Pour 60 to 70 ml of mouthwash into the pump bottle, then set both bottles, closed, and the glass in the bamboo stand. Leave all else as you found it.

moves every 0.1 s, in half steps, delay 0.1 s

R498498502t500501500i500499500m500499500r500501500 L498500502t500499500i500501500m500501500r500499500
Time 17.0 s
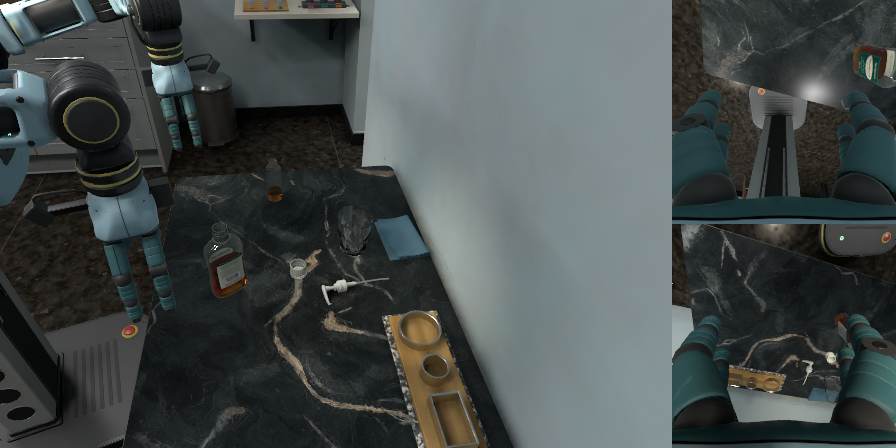C541 R441606347500600500460500592112t519434631i519566631m481566631r481434631e371543317 L425614450500600500540500408112t519566631i519434631m481434631r481566631e379570511

R498500502504502502500t500512500i500488500m500488500r500512500 L498502500496504500500t500495500i500505500m500505500r500495500
R502504506512508506500 L498506498490510500500
R506510510522514514500t500511500i500489500m500489500r500511500 L500510494482522498500t500495500i500505500m500505500r500495500
R510516514534522522500t500510499i500490499m500490499r500510499 L502518490474532498500t500496500i500504500m500504500r500496500
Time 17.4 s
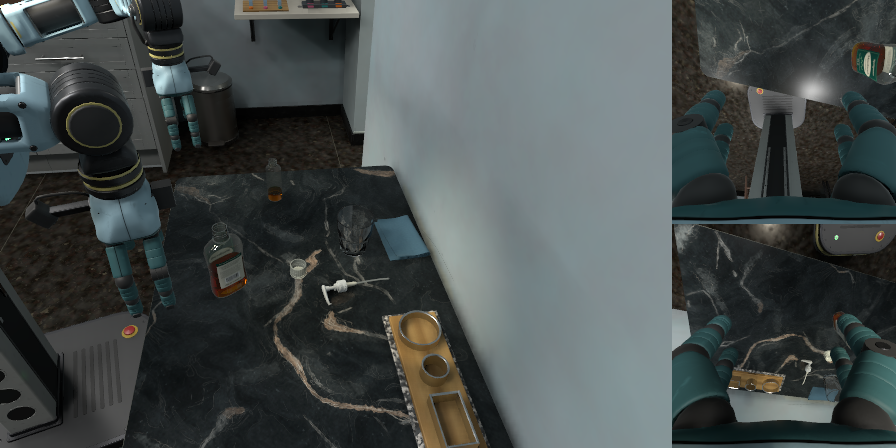C541 R442607348498600503462497592098t519443632i519558632m481558632r481442632e372544316 L425614450500600498537498407108t519562631i519438631m481438631r481563631e379571512

R514522518544530530500t500511500i500490500m500490500r500510500 L504526486462544494500t500489502i500517503m500517503r500483503
R518528524554540538500t500511500i500489500m500489500r500511500 L506534480452554490500t500498500i500502500m500502500r500498500
R522532528560548544500t500512500i500489500m500489500r500511500 L506540478444558482500t500485502i500523502m500523502r500477502
R522536530562552548500t500505500i500490500m500490500r500510500 L508546476438560476500t500504499i500494498m500494498r500506498
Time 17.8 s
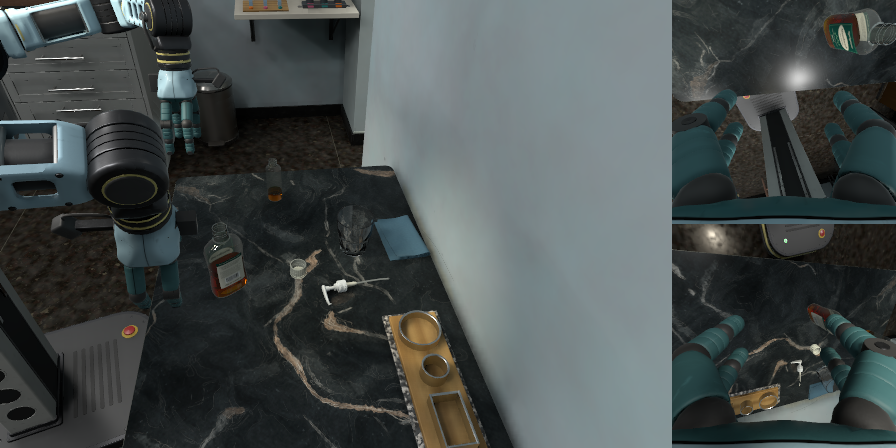C541 R444611352482592534486463592072t519457631i519545631m481545631r481455631e380550313 L427619446499596473508473404091t519555632i519447633m481447633r481553633e377579517

R520536530560556550500t500505500i500496500m500496500r500504500 L508548474436558466500
R520536530556558552500i500496500m500496500r500504500 L508550472434554458500
R520536530554560554500t500511499i500485498m500485498r500515498 L508554470436546448500
R518538532550562556500t500501500i500498500m500498500r500502500 L508558468438536440500
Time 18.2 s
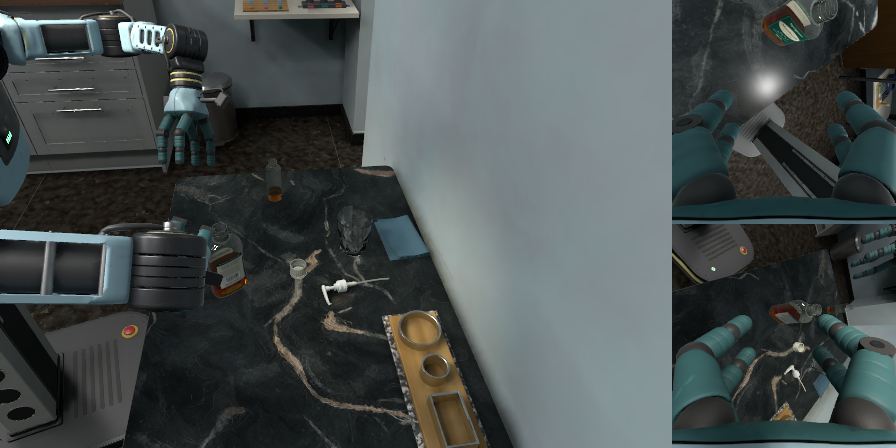C541 R449617358475565572532436570059t519463631i519538631m481538631r481462631e387561310 L429627440502579438468442425098t519557631i519444631m481443631r481557631e372596524

R518538532548562558500t500512498i500480496m500480496r500520496 L508560466442526432500r500501500
R518538532544562560500t500496500i500505500m500505500r500495500 L506560464446516426500
R516536532542562562500 L508562464454504420500
R516536534540564564500 L508564460462492414500
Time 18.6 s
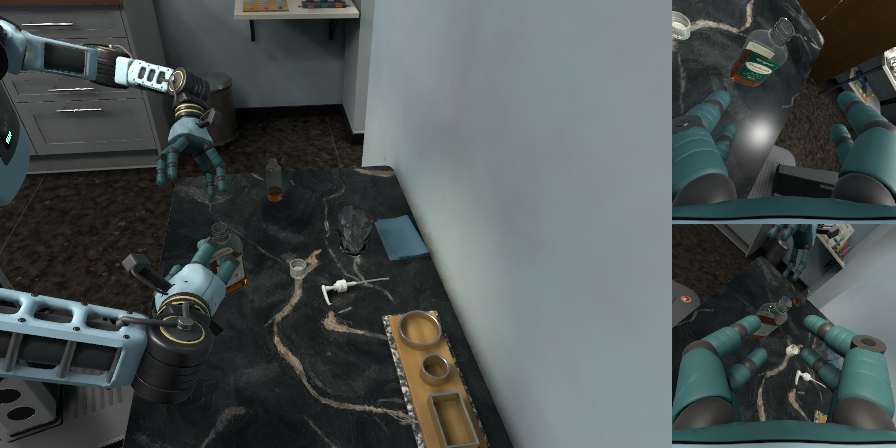C541 R453623365489533594575441530042t519469630i519528630m481528630r481472630e391568309 L431637433517549414432442454100t519558631i519442631m481442631r481558631e361616525

R514534534536562564500 L508564460474480414500
R514532532532560562500 L506564460486470418500
R512528530528554556500 L504556464496464430500
R508524526522548550500 L502546468504464442500
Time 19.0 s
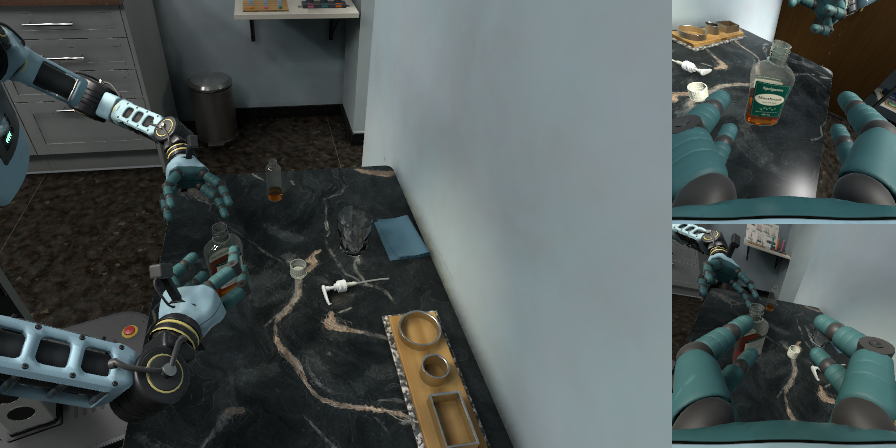C541 R457629370517513598596474487055t519464631i519536631m481536631r481464631e391571308 L433648426544520413416475452100t519558631i519442631m481442631r481558631e347634519

R506518522516536538500 L502534476506470458500
R502512516510524528500 L500522482506478470500
R500506510506514516500 L500514490504486482500
hold
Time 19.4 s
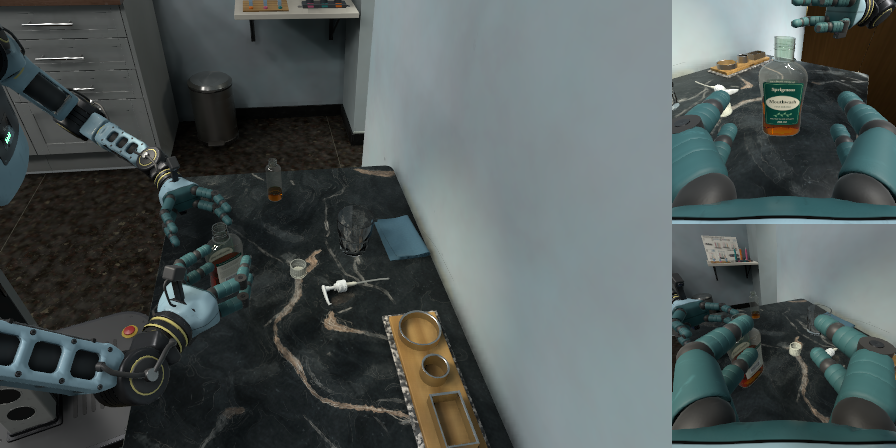C541 R459632374535509593594498465056t519464631i519536631m481536631r481464631e390570308 L435654422562510422422498438100t519558631i519442631m481442631r481558631e339643511

L498502498
R498498502
R498498502500500500500
hold
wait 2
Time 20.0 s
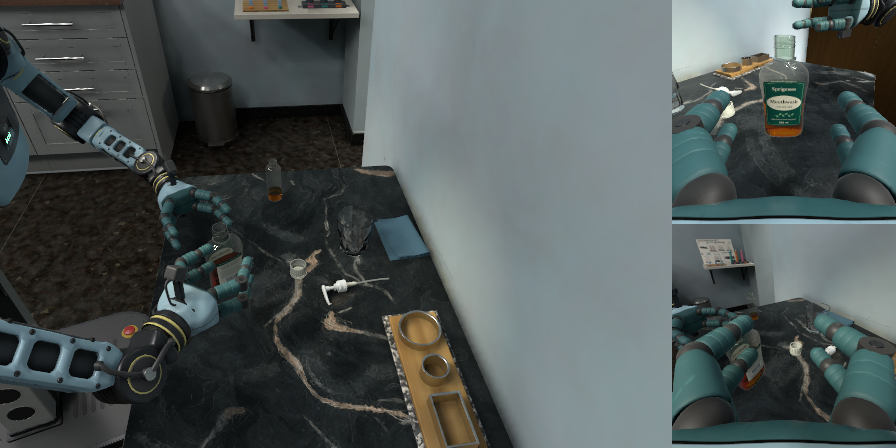C541 R459633374536509593593500463056t519464631i519536631m481536631r481464631e390570308 L435654422564509423423500436100t519558631i519442631m481442631r481558631e338644510

R496496502 L496498502
hold
R496496502
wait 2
L506500492t500496500i500505500m500505500r500495500
L516502480
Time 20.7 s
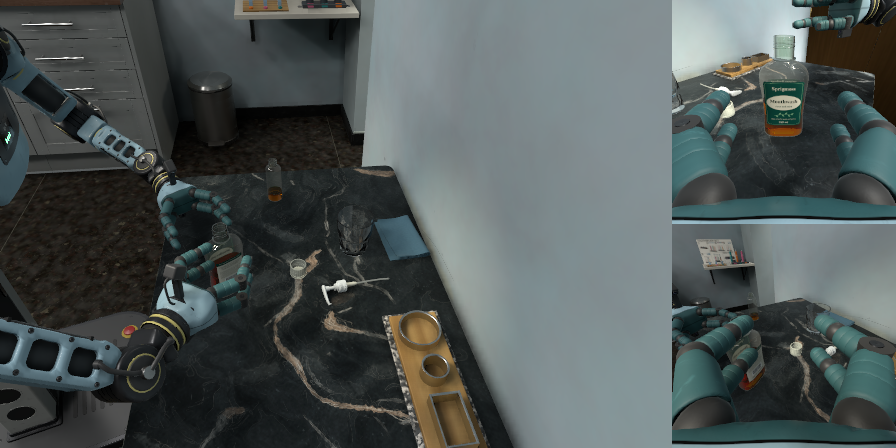C541 R458632374536509593593500463056t519464631i519536631m481536631r481464631e390570308 L434654422564509423423500436100t519558631i519442631m481442631r481558631e338644510

L528504466t500496500i500505500m500505500
L536504456t500497500i500506501m500506501r500494501
L542506450t500483501i500526501m500526501r500474501
L542506448t500494501i500510501m500510501r500491501
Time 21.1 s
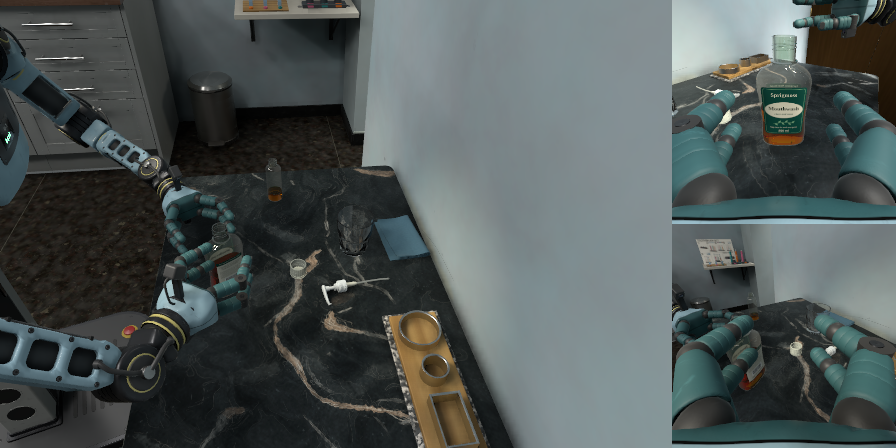C541 R459632374536509593593500463056t519464631i519536631m481536631r481464631e390570308 L439655416563508423423500436090t519553631i519447631m481447631r481553631e343645505

L538506454t500502499i500496499m500496499r500504499
L530504462
L524504472t500506499
L516502480
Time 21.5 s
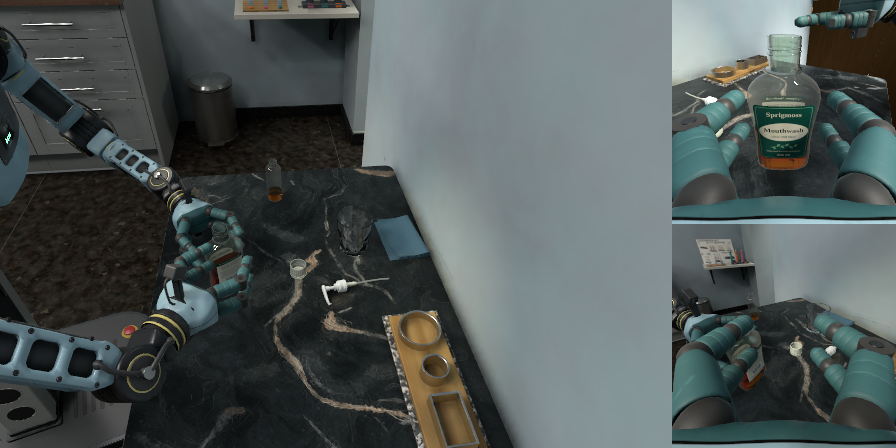C541 R459632374536509593593500463056t519464631i519536631m481536631r481464631e390570308 L446656408563508423423500436081t519550631i519453632m481453632r481548632e350645496

L508502490500502500500
L502500496
L500500500500500500500
hold
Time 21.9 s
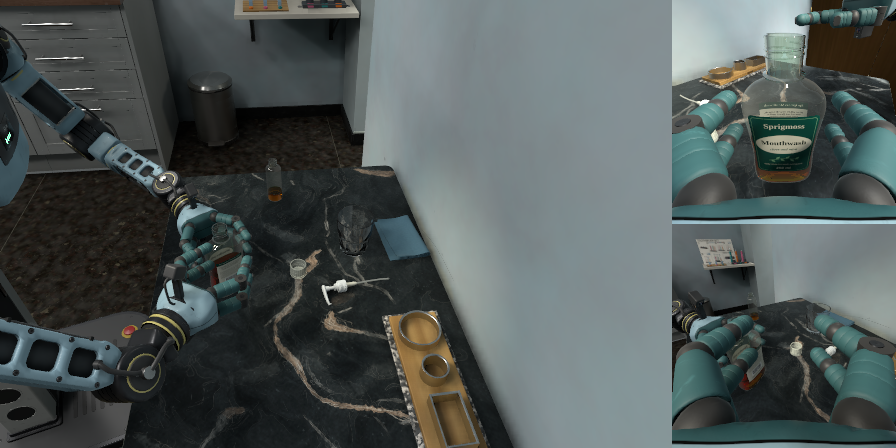C541 R459632374536509593593500463056t519464631i519536631m481536631r481464631e390570308 L448656405563508423422500437088t519552631i519448631m481448631r481552631e351645492

hold
Lt500494500i500506500m500506500r500495500
L498500502t500488500i500512500m500512500r500489500
Li500512500m500512500r500488500
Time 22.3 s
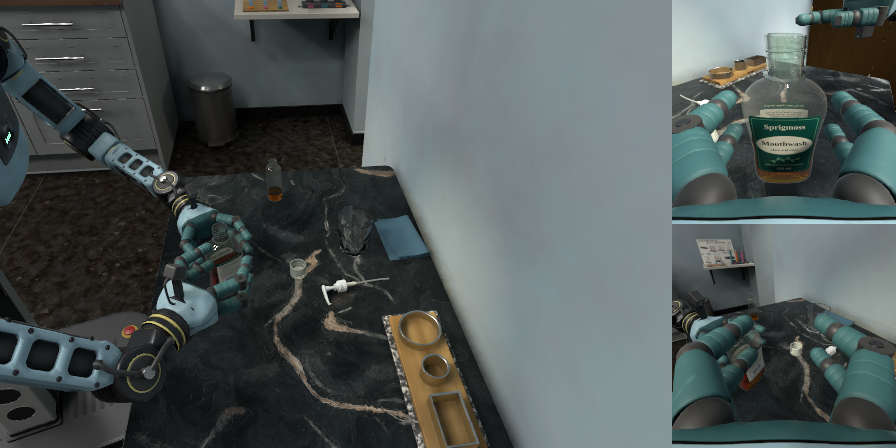C541 R458632374536509593593500463056t519464631i519536631m481536631r481464631e390570308 L449656405563509423423500437086t519551631i519449631m481449631r481552631e352645492

Lt500489500i500512500m500512500r500489500
Lt500501500i500507500m500512500r500489500
Lt500497500m500506500r500495500
Lt500490499i500516499m500515499r500485499
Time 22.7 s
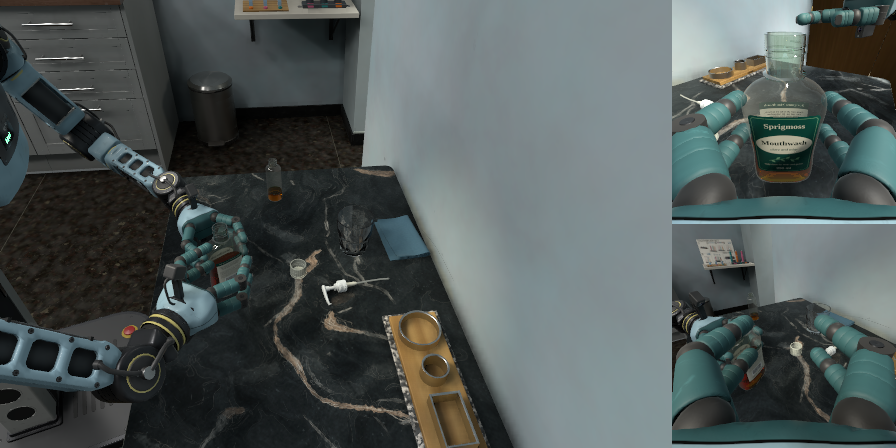C541 R458632374536509593593500463056t519464631i519536631m481536631r481464631e390570308 L449656405563509423423500437068t519542631i519458631m481458631r481542631e352645492

Lt500482498i500525497m500524497r500475497
Lt500481498i500527496m500527496r500473496
hold
hold
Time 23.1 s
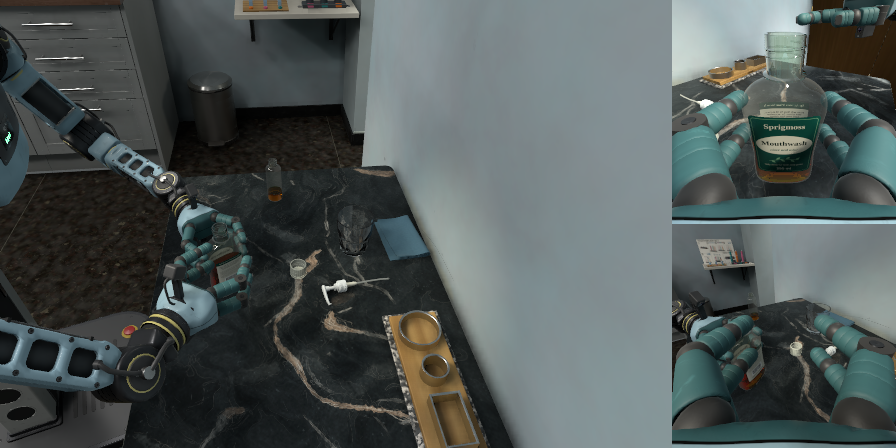C541 R458632374536509593593500463056t519464631i519536631m481536631r481464631e390570308 L449656405563509423423500437066t519541631i519459631m481459631r481541631e352645492

R498502516 L498484502
R496510534 L498470506
R496520558 L492456520500498500500
R494528580502500498500 L484450542500496500500
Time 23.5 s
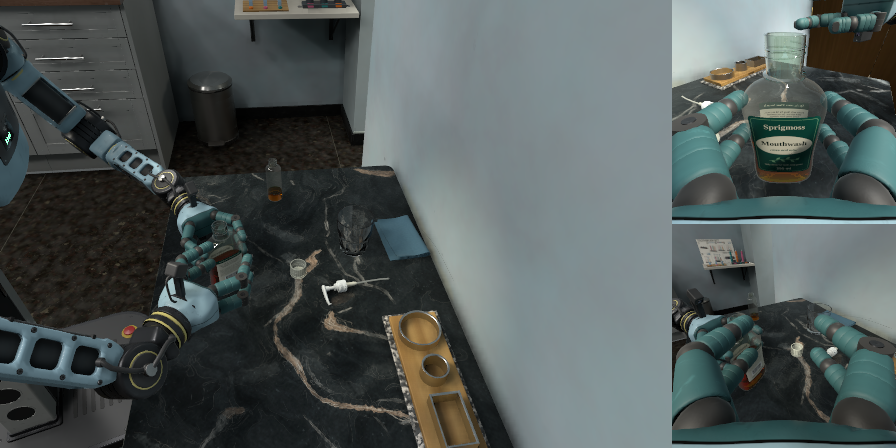C541 R459633376536509593593500463056t519464631i519536631m481536631r481464631e390571308 L449655405563509423423500437066t519541631i519459631m481459631r481541631e353644494

R494536606 L472454576500492500500
R494544626 L462464604500488500500
R494548638 L456472624500486500500
R494550644502500500500 L454474632498486500500
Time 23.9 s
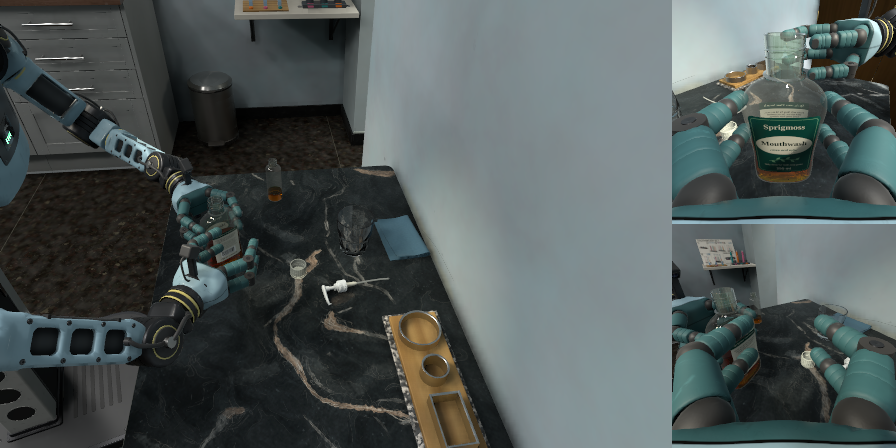C541 R458640394536507593593500464056t519464631i519536631m481536631r481464631e395582309 L445647417567510426426500433066t519541631i519459631m481459631r481541631e347643504

R492552646 L454476636498486498500
R492554648 L454476636500484498500
R494554648500502498500e540620570 L452476636500484498500
R492552646 L452474636500484500500e426428590
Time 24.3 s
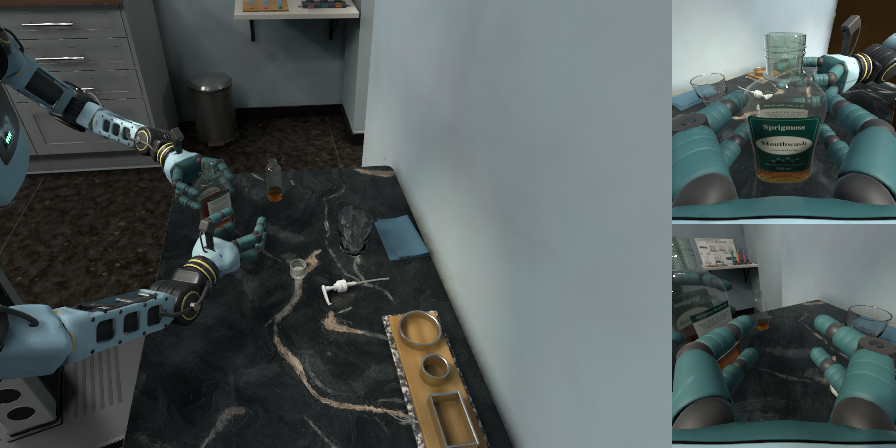C541 R458649419536506593593500464056t519464631i519536631m481536631r481464631e403602315 L437644441573510433432500426066t519541631i519459631m481459631r481541631e332640520

R492552644 L454474638498486500500e416436568
R494550638500500500500 L456474636500486498500
R494544620 L456474630500486498500
R494536598 L458476622500486498500
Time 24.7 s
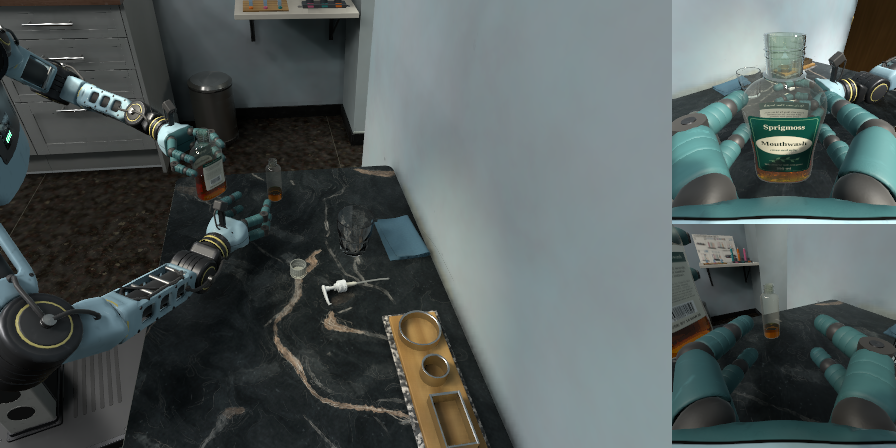C541 R457658445536504593593500464056t519464631i519536631m481536631r481464631e409622331 L430639466579510440439499420066t519541631i519459631m481459631r481541631e317629532

R496526570500502500500 L464480606500488498500e422500482
R498518548 L470484586500490498500e438512472
R500510526 L478490564500492498500e456516472
L484492544e472514478
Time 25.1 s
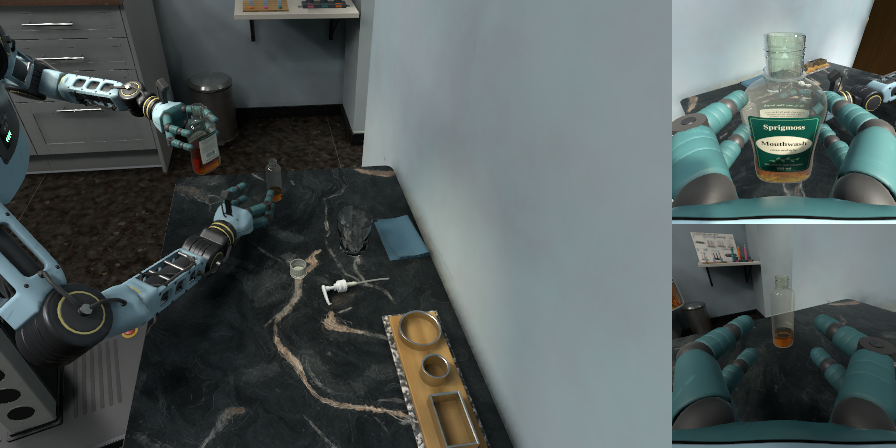C541 R457664460536504593593500464056t519464631i519536631m481536631r481464631e409632344 L423636486583510445445499416066t519541631i519459631m481459631r481541631e302627531

L492496524500496498500
R498500498 L496498510
hold
hold
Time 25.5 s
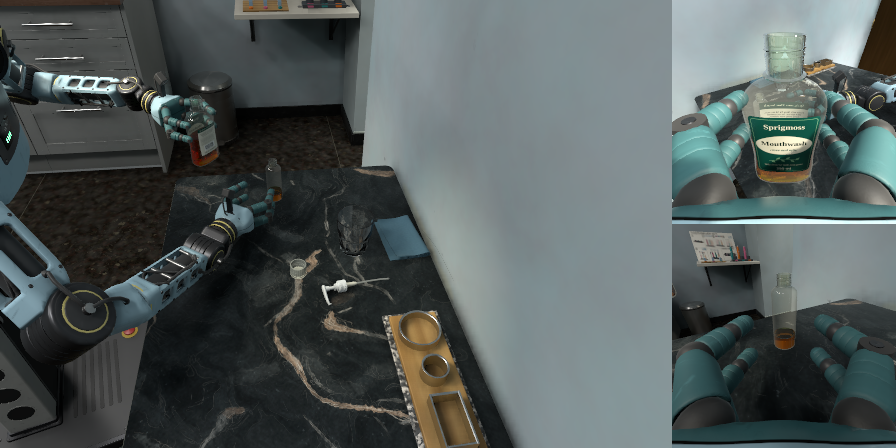C541 R457664461537504593593500463056t519464631i519536631m481536631r481464631e409633345 L421635492585509448447500415066t519541631i519459631m481459631r481541631e298629528

L498498500
hold
hold
R500500496
